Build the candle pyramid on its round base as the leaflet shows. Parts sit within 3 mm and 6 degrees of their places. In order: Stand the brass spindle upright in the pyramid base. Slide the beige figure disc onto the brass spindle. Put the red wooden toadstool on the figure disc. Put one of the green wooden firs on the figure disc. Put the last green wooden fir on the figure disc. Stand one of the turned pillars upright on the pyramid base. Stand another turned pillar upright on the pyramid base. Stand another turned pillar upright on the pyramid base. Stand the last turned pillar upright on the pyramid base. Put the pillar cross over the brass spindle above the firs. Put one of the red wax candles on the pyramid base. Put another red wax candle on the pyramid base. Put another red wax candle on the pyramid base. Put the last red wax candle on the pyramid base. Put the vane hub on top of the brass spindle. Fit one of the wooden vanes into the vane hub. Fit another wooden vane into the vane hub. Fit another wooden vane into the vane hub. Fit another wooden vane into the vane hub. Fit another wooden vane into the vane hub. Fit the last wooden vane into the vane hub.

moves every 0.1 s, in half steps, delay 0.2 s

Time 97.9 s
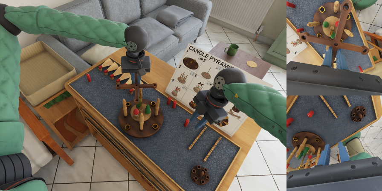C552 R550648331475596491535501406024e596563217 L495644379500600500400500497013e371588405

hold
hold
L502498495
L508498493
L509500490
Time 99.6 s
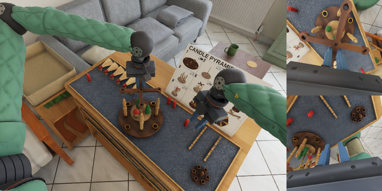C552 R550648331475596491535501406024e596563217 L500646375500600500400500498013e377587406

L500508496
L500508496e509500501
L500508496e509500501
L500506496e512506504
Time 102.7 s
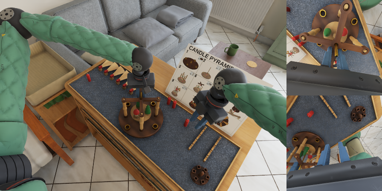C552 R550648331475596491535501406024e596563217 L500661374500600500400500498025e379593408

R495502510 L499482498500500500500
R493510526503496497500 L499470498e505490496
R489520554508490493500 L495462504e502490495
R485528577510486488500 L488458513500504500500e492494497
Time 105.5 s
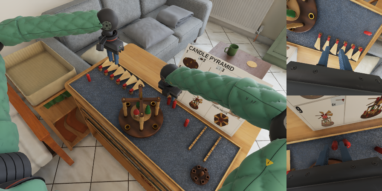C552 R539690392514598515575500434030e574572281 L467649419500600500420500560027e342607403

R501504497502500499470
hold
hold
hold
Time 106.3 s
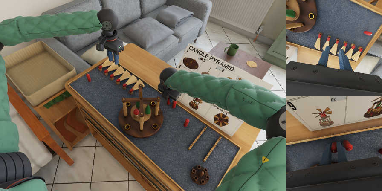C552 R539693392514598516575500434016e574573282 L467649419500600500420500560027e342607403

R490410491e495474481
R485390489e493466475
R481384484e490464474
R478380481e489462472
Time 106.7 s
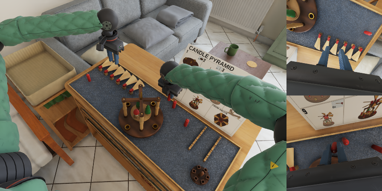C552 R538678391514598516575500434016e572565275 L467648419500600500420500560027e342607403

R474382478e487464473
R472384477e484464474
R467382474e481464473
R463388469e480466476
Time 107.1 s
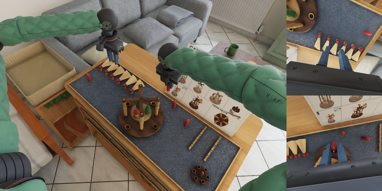C552 R532653387514598516575500434016e569554266 L467649419500600500420500560027e342607403

R456392463e475464475
R445402457e474464476
R436418452e472466478
R430444447e475472484
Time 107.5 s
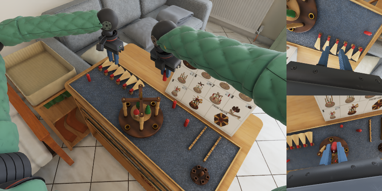C552 R524629381514598516575500434016e564544257 L467648419500600500420500560027e342607403

R427474444e477478490
R429512444e478486500
R427542444e480490510
R433570449e481498522
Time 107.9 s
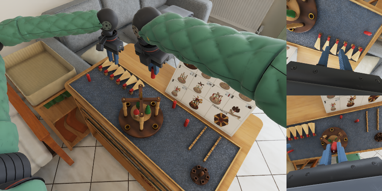C552 R509620370515598516575500434016e558537251 L467648419500600500420500560027e342607403

R442588454e483504534
R451600461e485510544
R457606465e482514554
R465610471e480518559
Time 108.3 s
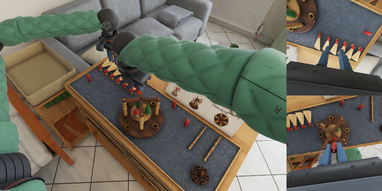C552 R496634361515598516575500434016e555536253 L467648419500600500420500560027e342607403

R468612474e478522564
R474608478e476524567
R479602480e475526570
R486588486e478526564
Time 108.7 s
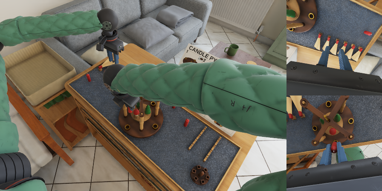C552 R487661354514598516575500434016e548539266 L467649419500600500420500560027e342607403

R490572491e482526554
R496546495e490524540
R500528494e496518529
R500510496e501512519
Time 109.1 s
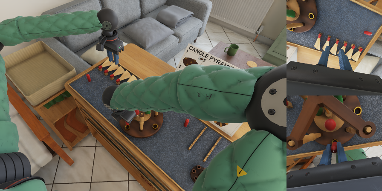C552 R484680352514598516575500434016e543542276 L467649419500600500420500560027e342607403

Re502512512
hold
hold
hold
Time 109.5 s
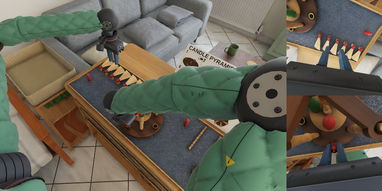C552 R484682352514598516575500434016e543543277 L467649418500600500420500560027e342607403

R499502498
R499508498
R499510498
R501508497
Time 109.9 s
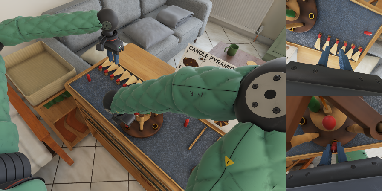C552 R484683352514598516575500434016e542543278 L467648419500600500420500560027e342607403

R500508496
R500510496501500502500
R499510498
R501508497
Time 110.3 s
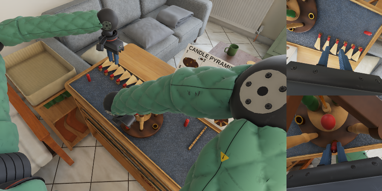C552 R484686352514598516575500434016e542544279 L467648419500600500420500560027e342607403

R501508497
R501506497
R499502498
hold
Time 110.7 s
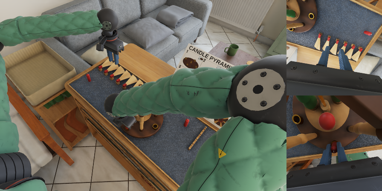C552 R484688352513598516575500434016e542545281 L467648419500600500420500560027e342607403

hold
R501498497500500500514
hold
hold
hold
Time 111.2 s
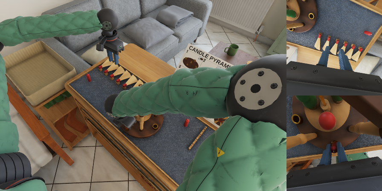C552 R484688352513598516575500434024e542545281 L467648419500600500420500560027e342607403

L501496497500500500503
R499488496e498502505 L509500495
R495474493 L519504488
R494458490 L541508478500498500500
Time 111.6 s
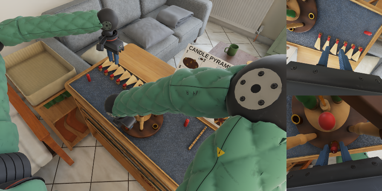C552 R484688352513598516575500434030e542545281 L467648419500600500420500560027e342607403

R496444489 L565514469498496501500e563484519
R502428484 L584520461494496502500e586480523
R515414477 L595526457493494503500e599484524
R536408471500496500500 L600528453493492505500e612490523
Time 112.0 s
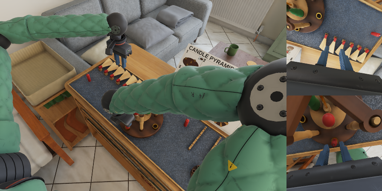C552 R483678350514598516575500434030e543541275 L478652414499600499419500559030e351605406

R558408467499492498500 L600526453493492505500e610494520
R574412465500474494500 L602528452493492503500e611496515
R583418464500452489500 L602530452493492503500e614500512
R589426464499438487500 L600532453493492503500e617508509
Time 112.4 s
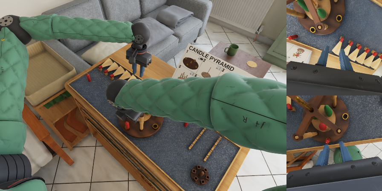C552 R493659344514598517579500438030e553536257 L499658405496600493416500554030e373601410

R594428466500430483500 L602532454493492503500e617510504
R596434465499428481500 L600534453493492505500e618514500
R596436465500428478500 L598536454493492505500e616520496
R594440466500432478500 L590538457494494502500e607524493
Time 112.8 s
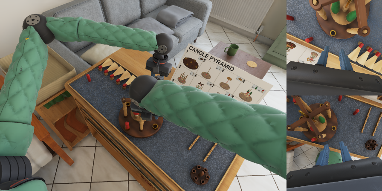C552 R513643337514596524598490482030e572542233 L522666395493599487413501549030e397600411

R594440466500434478500 L581540460494494502500e600528492
R583450470499448481500 L561536470e579530493
R566460477499464485500 L540536480498498501500e556528496
R546470485499480492500 L521530492
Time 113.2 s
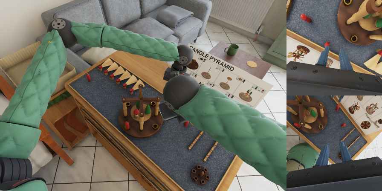C552 R536630329515594532591474533030e591556205 L542676386491598482410499544030e422605410

R528480489499492496500 L504524499
R513488495499496498500 L497514499
hold
R497496499 L497498499
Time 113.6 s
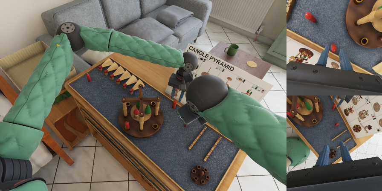C552 R543626327515593533586471543030e594560198 L545682384491598481410500544030e426607410

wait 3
L498496501
R494498502 L496496501
hold
R494498502 L496498501
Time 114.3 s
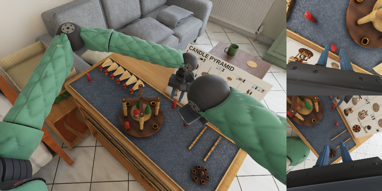C552 R543625327515593533586471543030e594560198 L545682385491598482410500544030e426607410

hold
hold
R497496499 L497508499
L497520499
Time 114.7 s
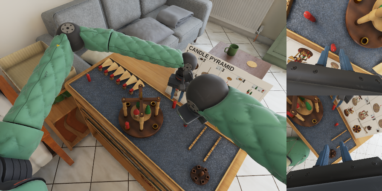C552 R543626327515593533586471543030e594560199 L545682385491598482410500544030e425608410

L497534499
L497542499e516528502
L497536499e513522501
L497522499
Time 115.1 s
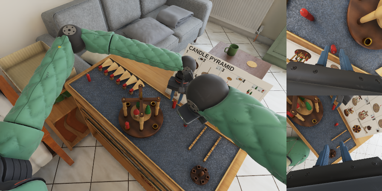C552 R543625327515593533586471543030e594560199 L545688385491598481410500544030e426610410

L497510499
L497504499
hold
hold
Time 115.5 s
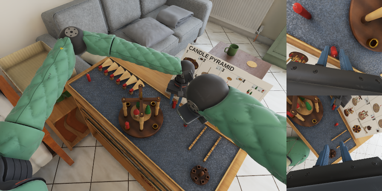C552 R543625327515593533586471543030e594560198 L545693385491598482410500544030e427613411

L500496500500500500470
hold
L497498499
hold
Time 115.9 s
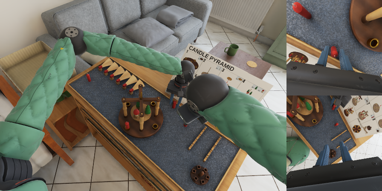C552 R543625327515593533586471543030e594560199 L545693385491598482410500544028e427613411

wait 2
L497496499
L497486499
L496472500
L481458501499504498500
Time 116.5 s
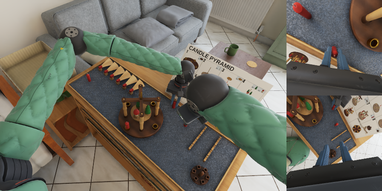C552 R543626327515593533586471543030e594560199 L545693385491598482410500544016e427612411

L461450500499512498500e473482502
L431444503500520500500
L407448504501524502500
L403462503500524500500
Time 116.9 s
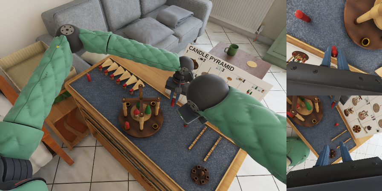C552 R543626327515593533586471543030e594560198 L541686385491598482412501548016e422609411

L413480501498522501500e435500508
L434498502499516503500
L456512502501510502500
L478520498
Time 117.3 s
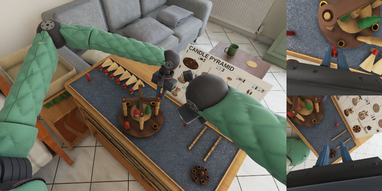C552 R543625327515593533586471543030e594560198 L520678385488598484423501563016e402606413

L491518499
L497510499
L499502498
hold
